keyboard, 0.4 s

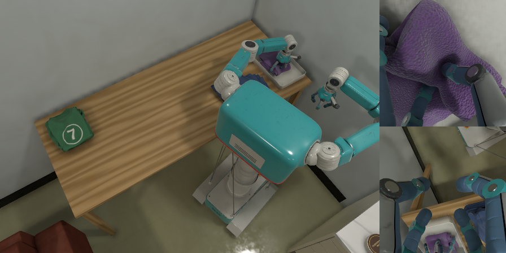R 655 1297 826, 0 100 0, -84 0 54, 42, tips 0 -28 124, 28 0 123, 0 28 123, -28 0 123. L 577 1540 1260, 0 100 0, 52 0 -86, 11, tips 0 8 123, 75 0 122, 0 -17 125, -75 0 123. Base. Camera 2351, 0 88 47, 100 0 0

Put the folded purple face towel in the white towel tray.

L> z18 thumb 0 23 5 middle 0 -27 8
